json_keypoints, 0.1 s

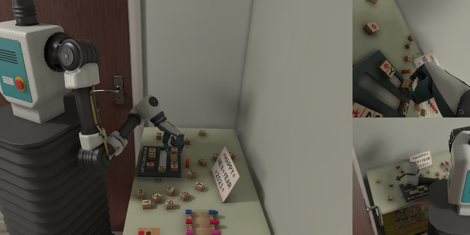R 249 -399 884, -38 -19 -91, 45 -89 0, 12, tips 15 28 124, 15 65 125, 7 45 63, -11 42 56, -22 42 51. Base. Camera -671 -852 1583, 80 39 -46, 45 -89 2
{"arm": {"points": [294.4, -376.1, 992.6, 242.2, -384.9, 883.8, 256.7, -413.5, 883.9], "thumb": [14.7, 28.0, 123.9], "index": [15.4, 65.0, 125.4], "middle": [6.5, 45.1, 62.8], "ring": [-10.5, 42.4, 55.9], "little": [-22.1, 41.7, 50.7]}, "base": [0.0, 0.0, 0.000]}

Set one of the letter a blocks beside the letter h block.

{"arm": {"points": [295.0, -375.9, 992.2, 245.3, -390.2, 883.5, 254.4, -408.0, 883.5], "thumb": [15.9, 42.4, 120.1], "index": [17.3, 51.2, 121.5], "middle": [6.5, 44.5, 62.8], "ring": [-10.7, 42.6, 55.6], "little": [-21.7, 41.7, 50.7]}, "base": [0.1, 0.1, 0.000]}
